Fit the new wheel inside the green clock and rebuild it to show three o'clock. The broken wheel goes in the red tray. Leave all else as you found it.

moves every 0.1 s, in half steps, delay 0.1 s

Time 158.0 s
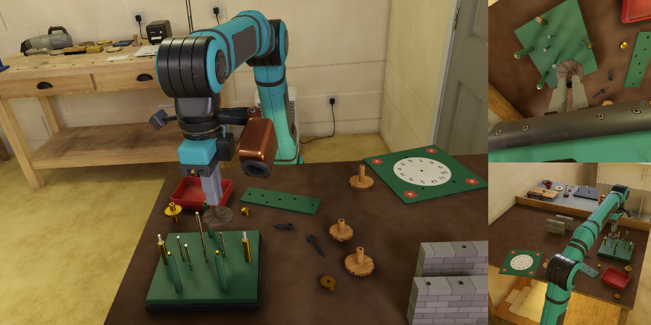C530 R479592390500600500525500597010

R471464604500506500500
R467484624500508500500
R465494630500508500500
R464496632500508500500
R464500632500506500500
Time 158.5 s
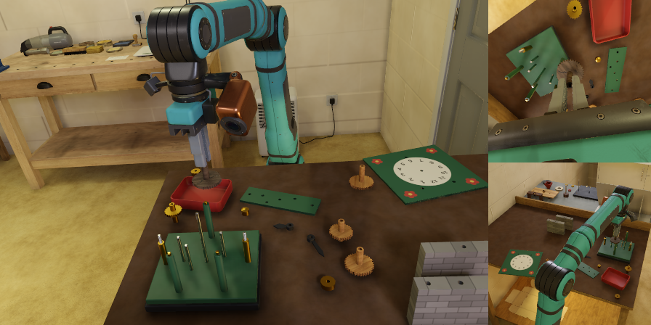C530 R473588414500600500530500595010

R464506632500508500500
R466518628502508501500
R468540620502510501500
R471564606501508503500
R478590583499510502500
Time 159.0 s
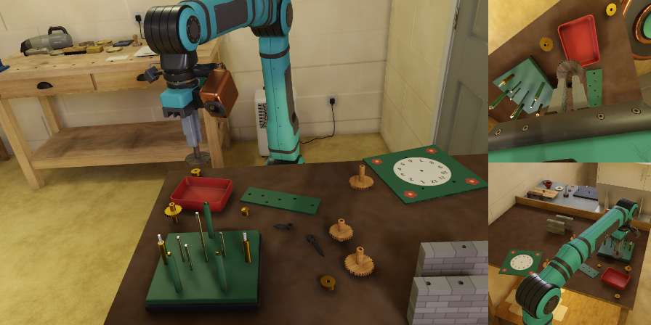C530 R465594439501600500536500593010

R484606560500508500500
R492604535500508500500
R496586518
R499554508
hold
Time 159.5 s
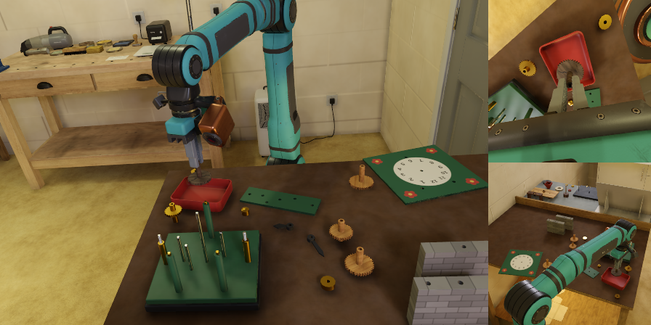C530 R463613447500600500540500592010

hold
hold
hold
R500512500
R498526499
R498542499
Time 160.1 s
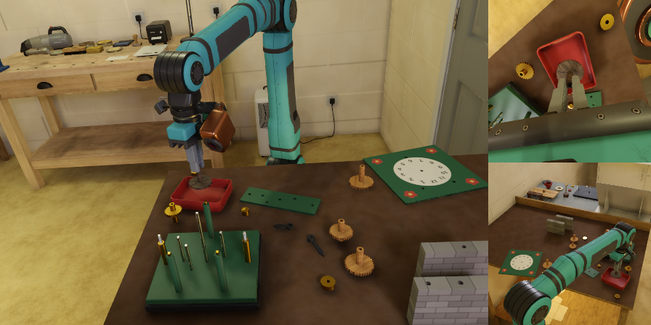C530 R463615447500600500540500592010

R500546500
R502542501
R501534503
hold
R501508503500500500513
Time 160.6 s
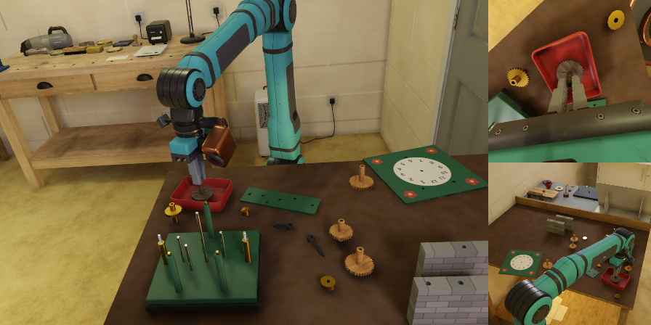C530 R463624447500600500540500592010

hold
hold
hold
hold
hold
hold
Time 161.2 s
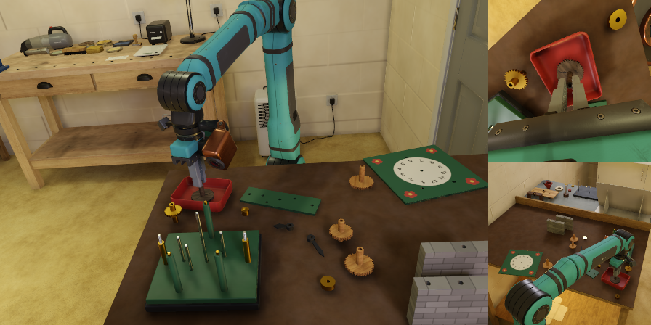C530 R463625447500600500540500592023

hold
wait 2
R506470502500496500503
R514446503500492500500
R541440503500486500500
R572452505500482500500
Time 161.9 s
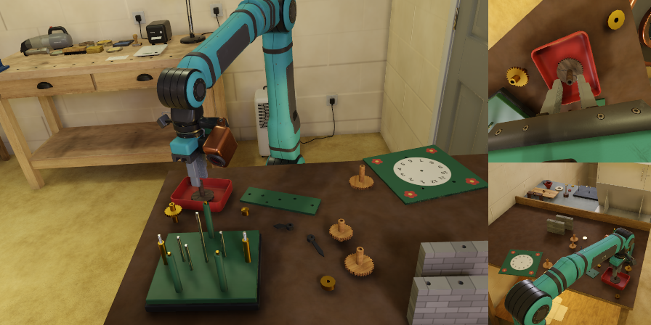C530 R464620447500600500538500593026

R606472506500476500500
R631486506500474500500
R642496505500474500500
R645498507500474500500
R647498507500472500500
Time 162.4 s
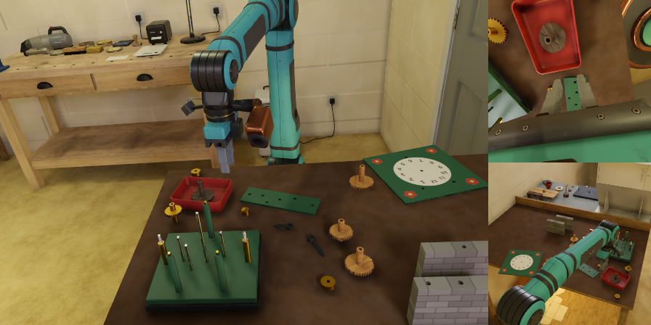C530 R487616447499600500522500598026

R647498507499472497500
R647498507499472497500
R645498507499474497500
R647498507501474498500
R647498507501474498500
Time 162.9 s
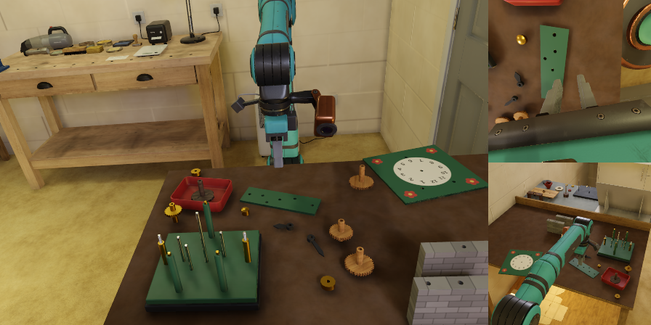C530 R517616448499600500502500600026

R647498507501472498500
R647498507501472498500
R645498507499472497500
R639502507499474497500
R612514506501476498500
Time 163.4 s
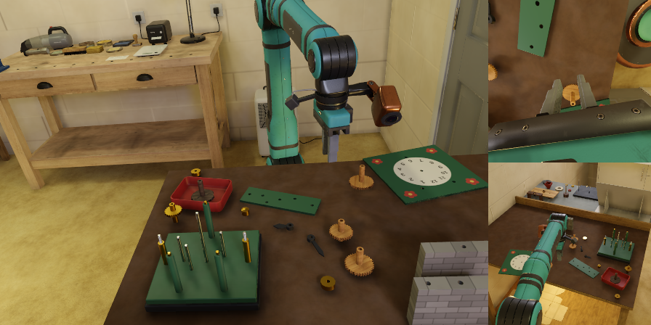C530 R547615449499600500482500598026

R578526505501480498500
R543526504
hold
hold
hold
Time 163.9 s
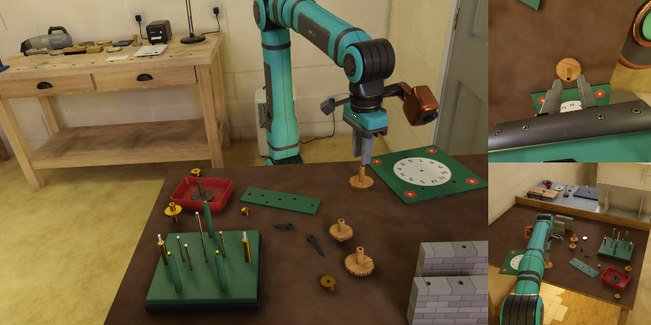C530 R560620450500600500472500596026

hold
R501514498
R503528497
R503536497
R502530501
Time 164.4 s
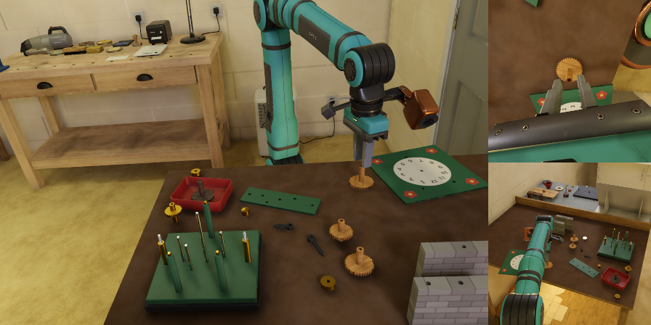C530 R561623449500600500472500596026

R499518502
hold
hold
R499498502500500500473
hold
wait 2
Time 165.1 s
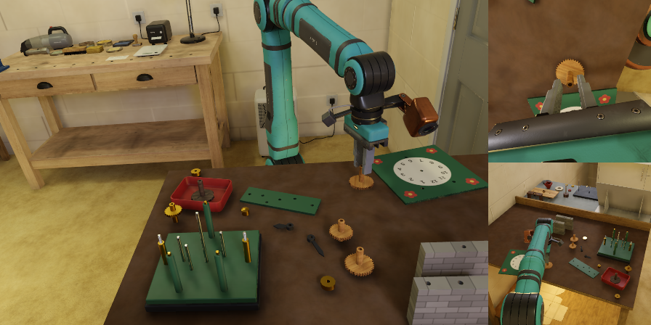C530 R561626449500600500472500596026

hold
hold
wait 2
R497466501500502500500
R494434500500506500500
R485396493498510499500
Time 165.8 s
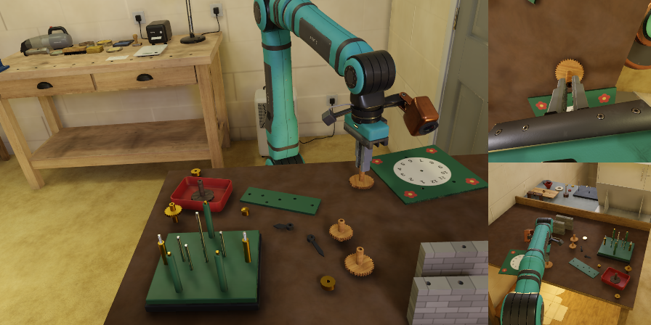C530 R560622449500600500473500596010

R473380485500516500500
R456376468500518500500
R437388454500520500500
R417410439500522500500
R401434429500520500500
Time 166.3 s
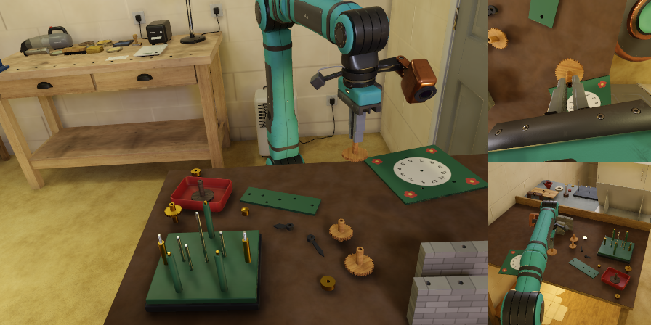C530 R551599442501600500485500599010

R391458421499520502500
R387476416499518502500
R385490415499516502500
R384496413499516502500
R383500414499516502500
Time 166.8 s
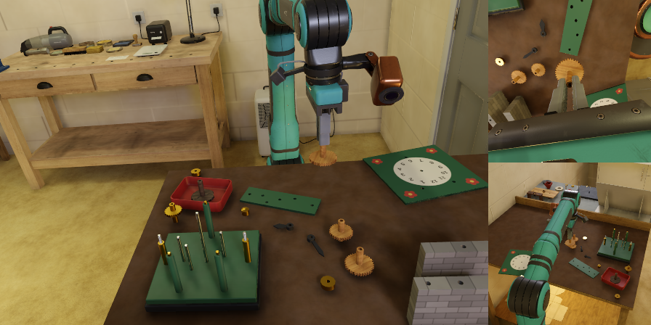C530 R529594425501600500498500600010

R383500414499516502500
R383500414499516502500
R385498415499514502500
R385498415499514502500
R386498413500516500500
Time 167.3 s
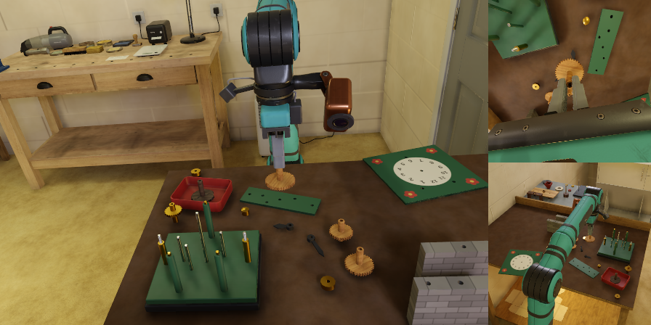C530 R505594407500600500509500600010

R386500413500516500500
R387504416500516500500
R401518429499514502500
R422534444499514502500
R452544467499510502500
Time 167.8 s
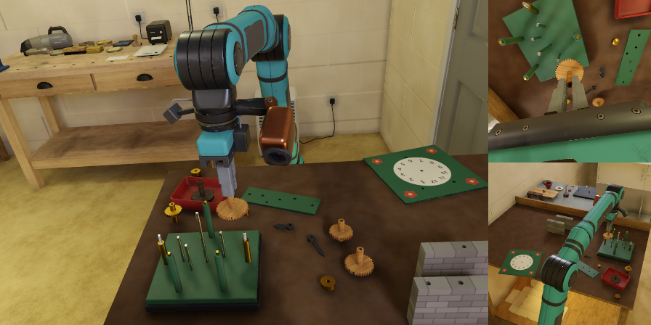C530 R483596390501600501520499598010

R476542484499508502500
R493528496
hold
hold
hold
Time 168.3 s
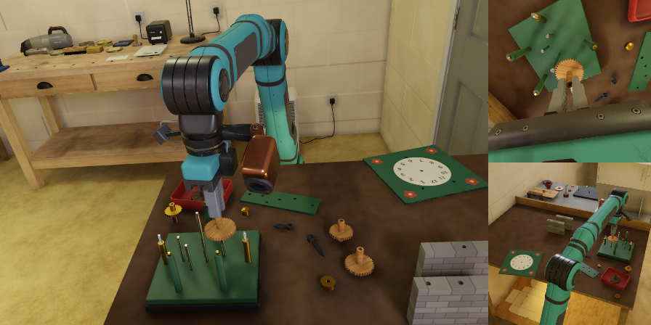C530 R480602388500600500524500597010

hold
R501500503
R501504503498500499500
R501508503
R501508503
R501508503
hold
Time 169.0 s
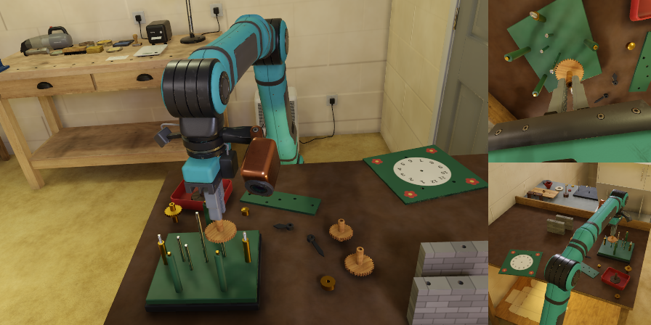C530 R480604388500600500524500597010

hold
hold
hold
R499520502
R499542502
R499562502
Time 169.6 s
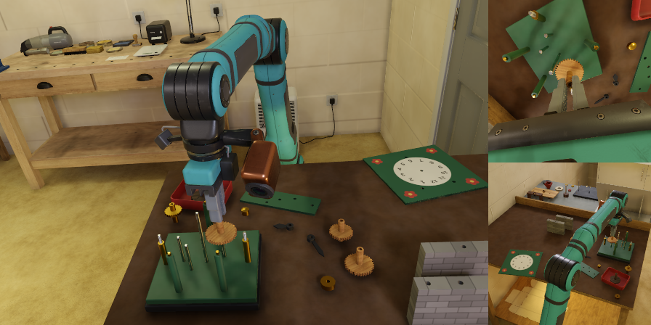C530 R480607388500600500524500597010

R501564503
R501554503
R501538503
R501520503
R501508503500500500513
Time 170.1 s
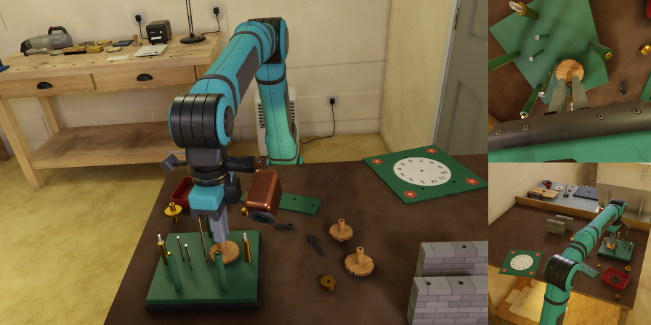C530 R480618388500600500524500597010

hold
hold
hold
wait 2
R499468502500498500503
R504440501
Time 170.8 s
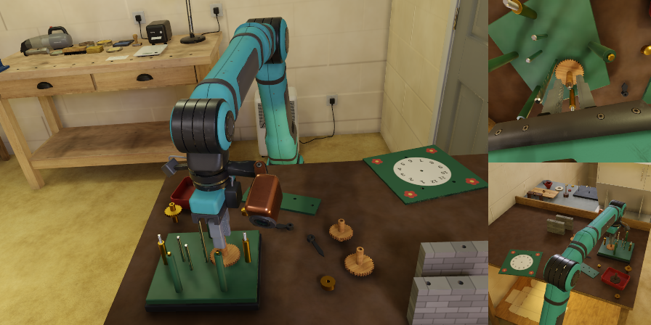C530 R480618388500600500523500597026

R523422499500494500500
R549428498500488500500
R585452493500484500500
R613474489500484500500
R633490488500484500500
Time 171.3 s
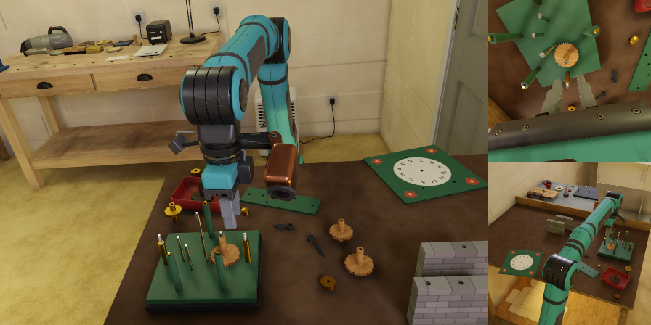C530 R491606387500600500516500599026

R639496488500484500500
R641498488500482500500
R641498488498482499500
R642500486499482497500
R637504487499482497500
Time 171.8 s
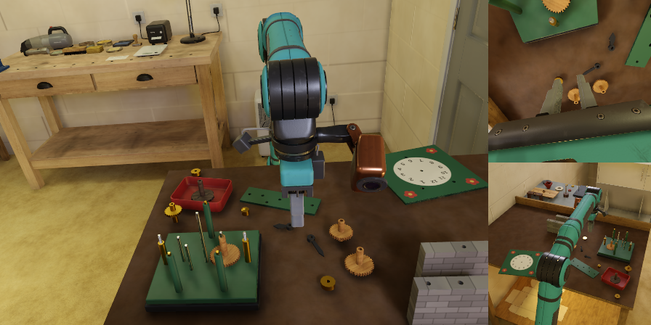C530 R520606384500600500503500600026

R627526488501482498500
R609552490500480500500
R576572494500482500500
R543574498501486498500
R516552501501492498500
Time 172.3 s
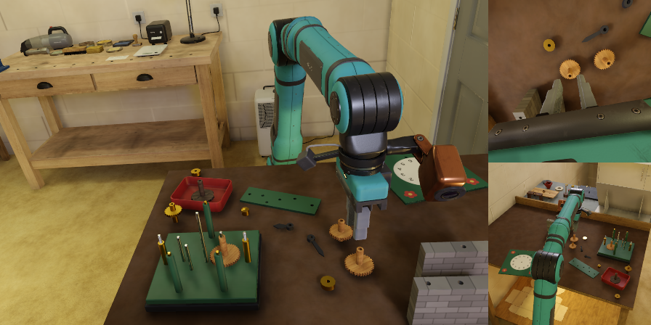C530 R541616381499600500491500600026

hold
hold
hold
hold
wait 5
R497512503
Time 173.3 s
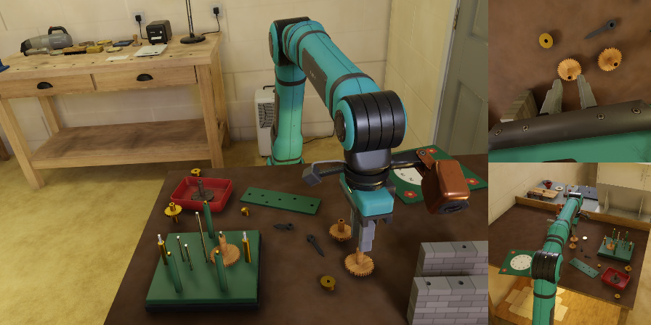C530 R542620381500600500489500599026

R497526503
R497534503
R499530502
R499518502
hold
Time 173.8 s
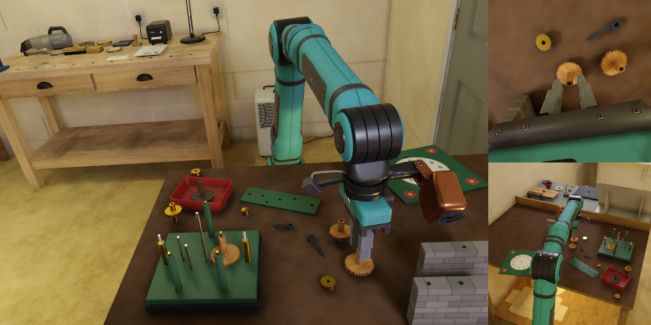C530 R542626381500600500489500599026

hold
R497496501498500499474
hold
hold
hold
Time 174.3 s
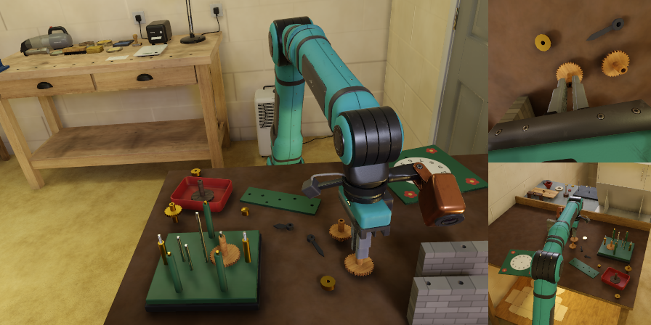C530 R542626381500600500489500599010

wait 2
R497466503500502500500
R495430503500504500500
R488390504500508500500
R480370504500512500500
R463364504500514500500
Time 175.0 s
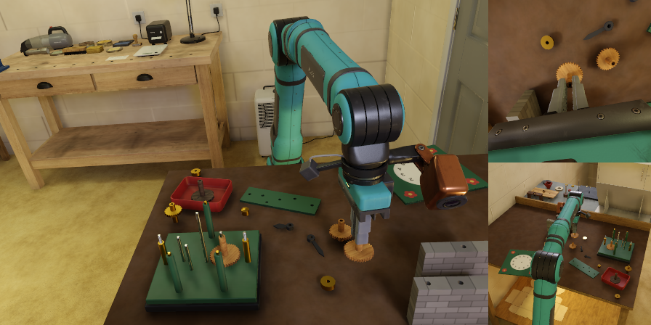C530 R540612381500600500493500600010

R447366506500514500500
R426376507500516500500
R409386507500516500500
R389406509500516500500
R375424509500516500500
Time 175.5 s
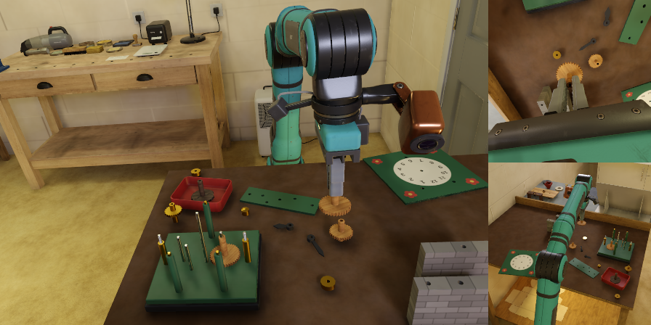C530 R526587382501600499504500600010

R364446509501516503500
R358462509501514503500
R355478511501514503500
R353486512500512500500
R353492512500512500500
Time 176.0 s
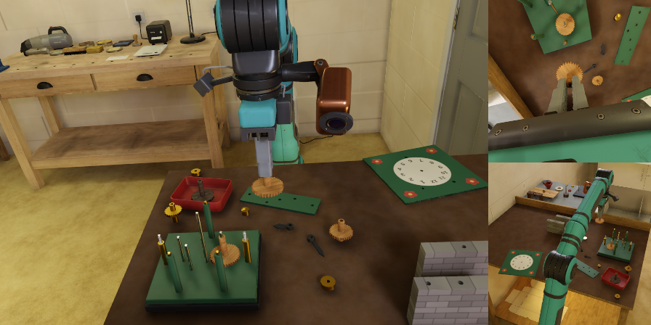C530 R497580384500600500514500599010

R357498511500512500500
R375518509499512502500
R400536509499512502500
R439544507
R469542504499506502500
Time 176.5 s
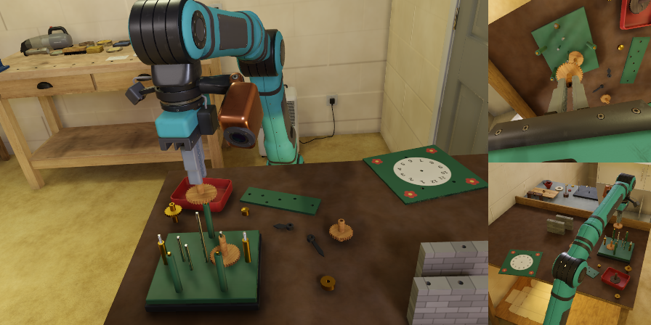C530 R472584385501600500522500597010

R491528501
hold
R501504503
hold
hold
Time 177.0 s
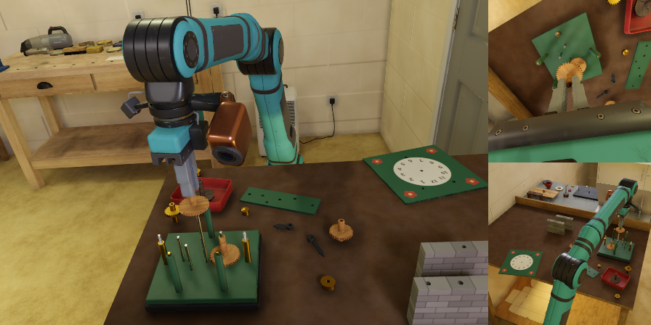C530 R471588385500600500524500597010

hold
hold
hold
R504496501
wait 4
R501500503
R501504503
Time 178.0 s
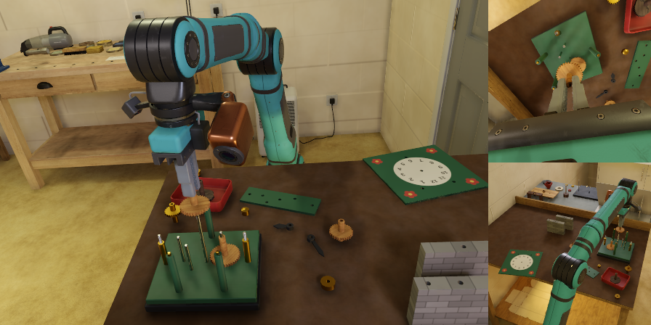C530 R471588385500600500524500597010

R503508503
R501510503
R501508503
hold
hold
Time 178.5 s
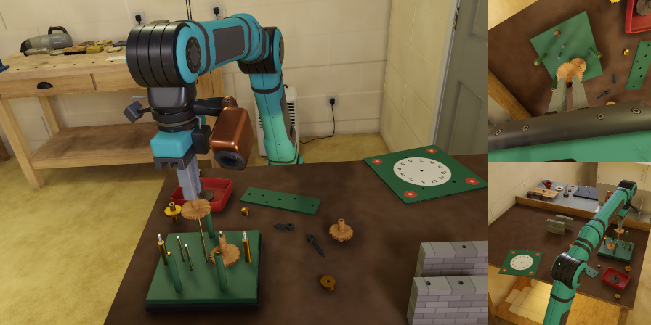C530 R472590385500600500524500597010

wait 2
R501520503
R501544503
R501566503
R501576503
R501578503
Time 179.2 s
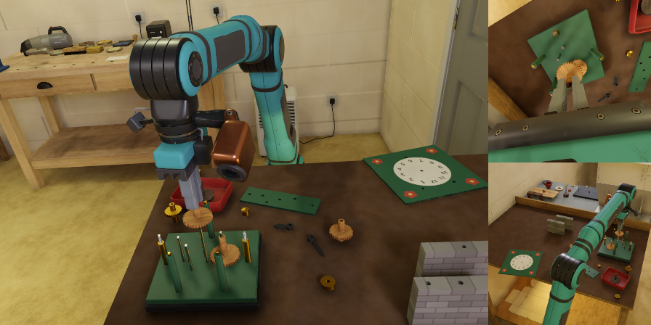C530 R472598385500600500524500597010

R501580503
R502578501
R501572503
R501558503
R501540503
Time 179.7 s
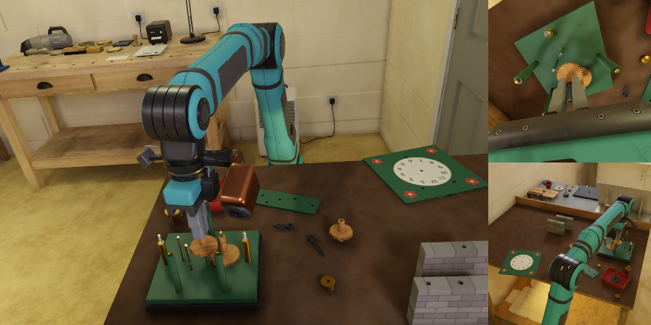C530 R472614385500600500524500597010

hold
R501506503500500500513
hold
hold
hold
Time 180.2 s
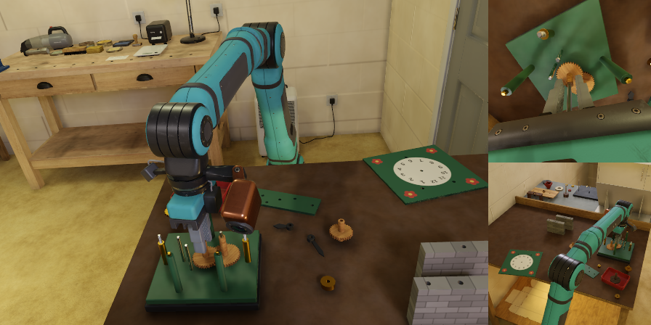C530 R472618385500600500524500597023

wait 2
R500466500
R500430500500500500503
R501390503
R505372504500498500500
R521380507500496500500
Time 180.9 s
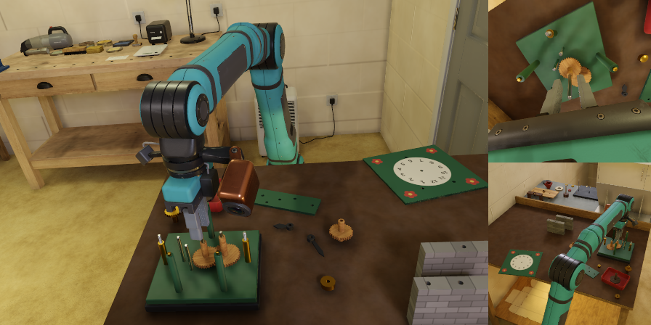C530 R472604385500600500523500597026

R544402513500492500500
R580438520500488500500
R611466529500486500500
R632488534500486500500
R642494537500486500500
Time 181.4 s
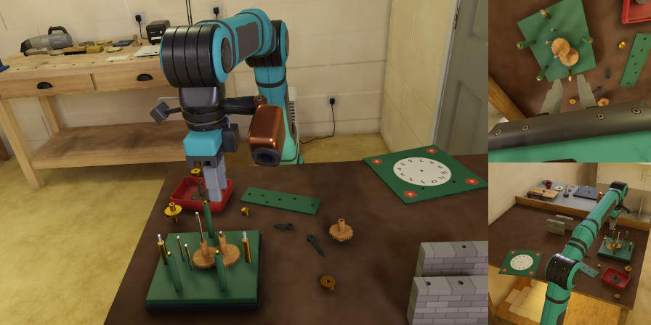C530 R488591389500600500516500599026

R644498538501486498500
R644498538501486498500
R644506538501484498500
R642516537500484500500
R632540536500482500500
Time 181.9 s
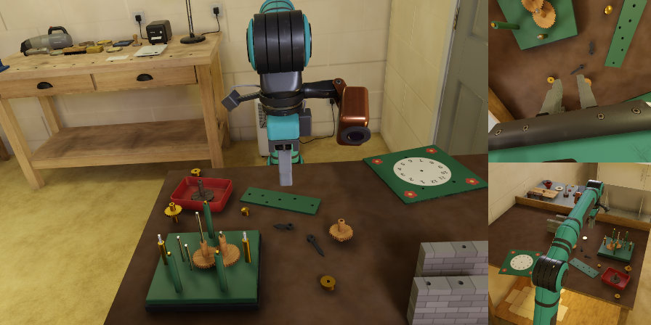C530 R517593396500600500505500600026

R620562532501482498500
R597592526501482498500
R573610520501482498500
R544614515499484497500
R522602510499488497500
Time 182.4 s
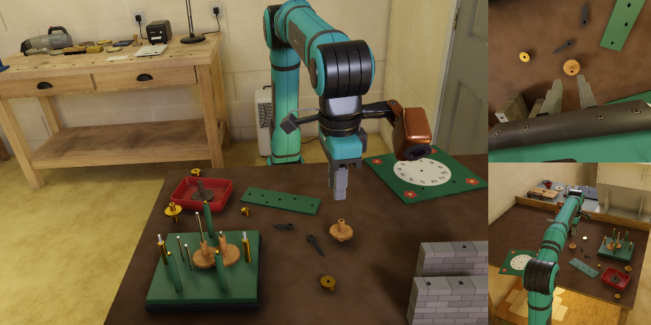C530 R537611401500600500492500600026

R509566505499492497500
R503532503
R499506502500498500500
hold
hold
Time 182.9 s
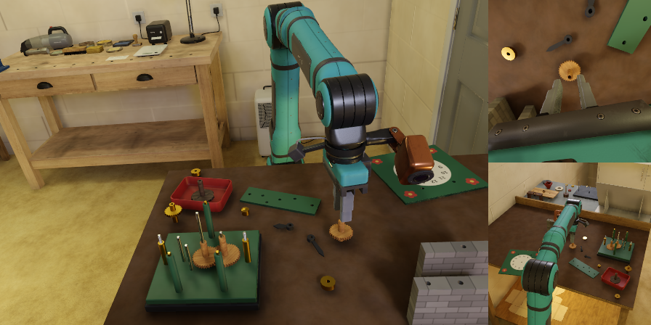C530 R538620401500600500489500599026

R499498504
R499506504
R499520504
R499532502
R499532502
R499524502
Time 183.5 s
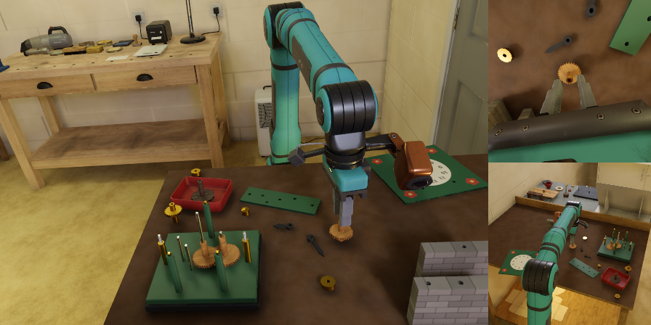C530 R538624401500600500489500599026

hold
hold
hold
R497498501500500500474
hold
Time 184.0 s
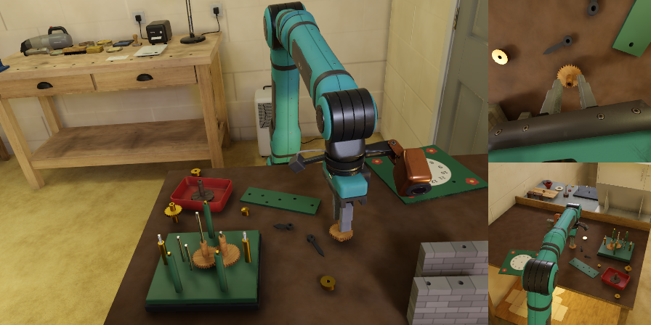C530 R538626401500600500489500599025

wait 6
R497498503
hold
hold
R499468504
R499440502
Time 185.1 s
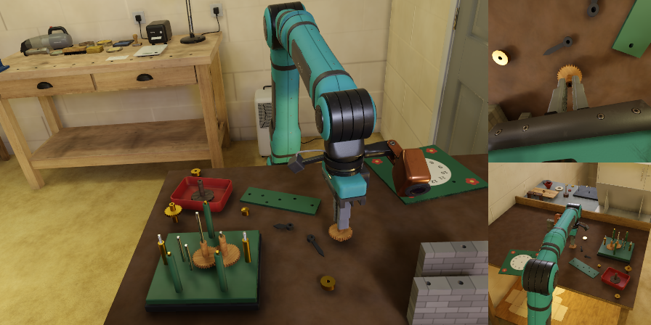C530 R538626402500600500489500599010

R499410502
R499400504
R499394504
R499394502
R499394502
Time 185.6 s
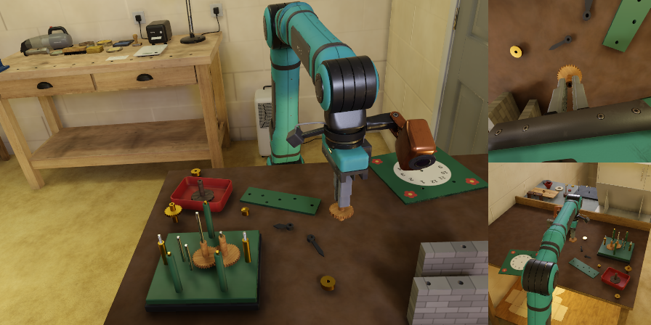C530 R538606402500600500489500599010

R496394501500502500500
R484392499500506500500
R466396493500510500500
R436418485500514500500
R405446476500516500500
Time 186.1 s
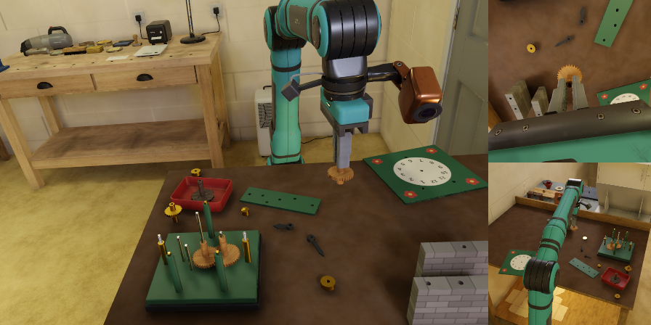C530 R535587401500600500492500600010

R377472469500518500500
R366488466500516500500
R362496464499516502500
R362498464499516502500
R362500464499516502500
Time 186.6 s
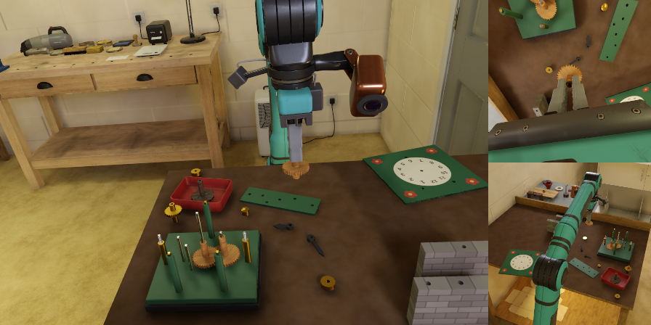C530 R510582394501600500504500600010

R362498464499516502500
R362498464499516502500
R364498465499516502500
R367498464500514500500
R372504466500514500500
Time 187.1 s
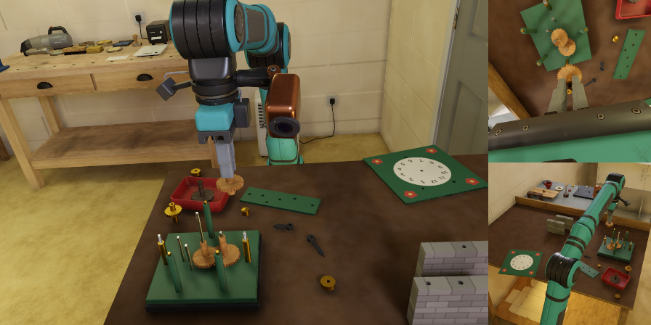C530 R479582385500600500516500599010

R399524475500514500500
R432552483499512502500
R466580493
R488596498
R497588501
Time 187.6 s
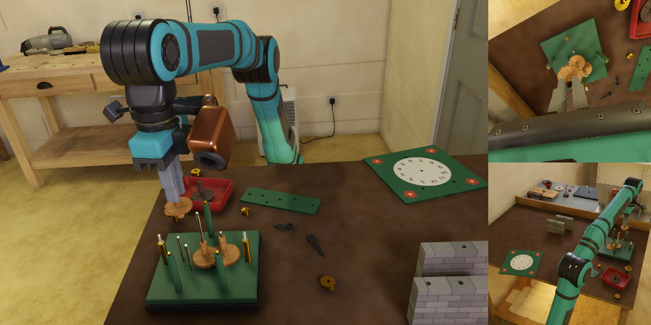C530 R465591381500600500523500597010

R501568503500500500500
R501538503
hold
hold
hold
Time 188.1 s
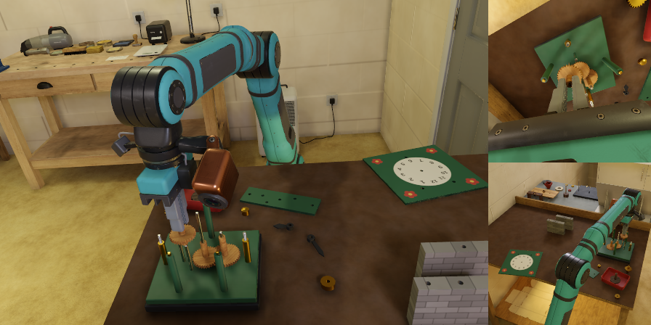C530 R465602381500600500523500597010

hold
hold
R504496501
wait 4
R503498503
R503502503
R503506503
